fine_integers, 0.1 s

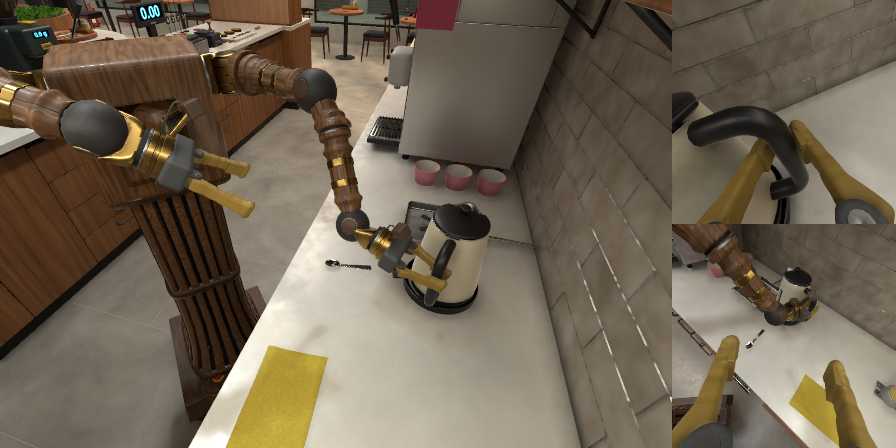R 537 113 351, 19 80 -57, 97 -25 -3, 100. L 731 425 151, 82 51 -26, 52 -86 -3, 15. Camera 1018 23 659, -67 38 -64, 48 88 1
53717,11257,35081,-18756,-14383,-9488,9956,73094,42496,15094,-21770,-5784,-16474,1476

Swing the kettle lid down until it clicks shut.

53719,11237,35077,-18758,-14381,-9489,9956,72863,42602,14908,-21725,-5502,-16143,2
